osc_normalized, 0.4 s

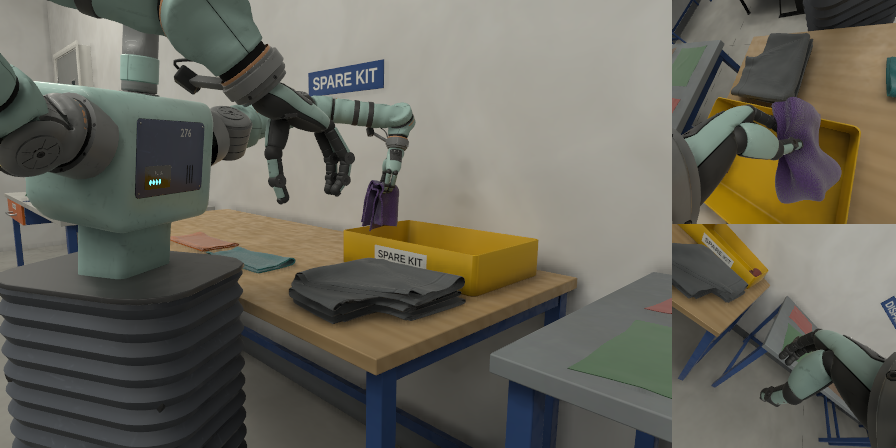R 463 -251 302, 6 7 -100, 64 76 9, 47, tips 13 10 105, 18 69 105, 4 69 105. L 345 627 226, -32 31 -90, -35 84 41, 0, tips 25 -37 104, 17 -55 104, 2 -42 108. Base. Camera 663 -744 349, -32 93 -16, 95 32 0

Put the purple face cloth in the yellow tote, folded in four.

[0.000, 0.000, 0.000, 0.000, 0.000, 0.000, -0.16, 0.000, 0.000, 0.000, 0.000, 0.000, 0.000, 0.000, 0.000, 0.000, 0.011, 0.022, -0.031, -0.023, 0.109, -0.227, 1.00, 0.000, 0.000, 0.000, 0.000, 0.000, 0.000, 0.000, 0.000, 0.000, 0.000, -0.001, 0.001]
